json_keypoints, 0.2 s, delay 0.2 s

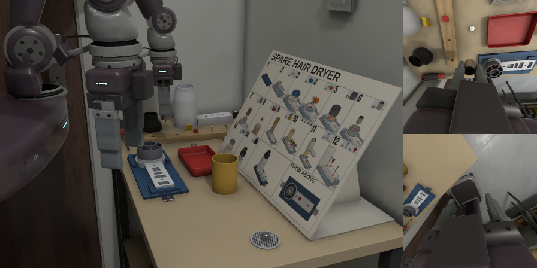R 316 -192 202, 0 0 -100, -26 -97 0, 71. L 349 277 120, 1 1 -100, 3 -100 -1, 26. Base. Camera 411 -738 429, 3 93 -35, 100 -3 0
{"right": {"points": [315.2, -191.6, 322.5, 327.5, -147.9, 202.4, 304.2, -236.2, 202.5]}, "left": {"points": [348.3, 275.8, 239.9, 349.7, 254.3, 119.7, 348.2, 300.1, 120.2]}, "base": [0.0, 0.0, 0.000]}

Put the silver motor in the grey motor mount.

{"right": {"points": [314.5, -192.2, 322.6, 326.9, -148.3, 202.6, 303.6, -236.6, 202.6]}, "left": {"points": [317.9, 195.8, 241.2, 318.5, 185.9, 121.2, 317.9, 205.9, 121.2]}, "base": [0.0, -0.1, 0.000]}
